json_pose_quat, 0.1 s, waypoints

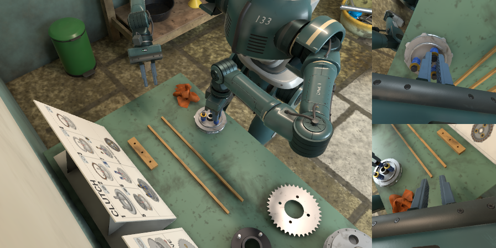R 417 -129 121, 33 69 -65, 90 -44 0, 22. L 304 90 61, 2 0 -100, 94 33 2, 11. Base. Camera 788 507 889, -37 -45 -81, -77 64 0
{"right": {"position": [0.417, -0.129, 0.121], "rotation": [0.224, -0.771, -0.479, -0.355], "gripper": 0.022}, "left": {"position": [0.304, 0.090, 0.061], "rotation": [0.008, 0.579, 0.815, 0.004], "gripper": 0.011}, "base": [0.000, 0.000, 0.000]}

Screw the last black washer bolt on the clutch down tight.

{"right": {"position": [0.418, -0.129, 0.122], "gripper": 0.023}, "left": {"position": [0.303, 0.092, 0.049], "rotation": [0.004, 0.585, 0.811, 0.004], "gripper": 0.000}}
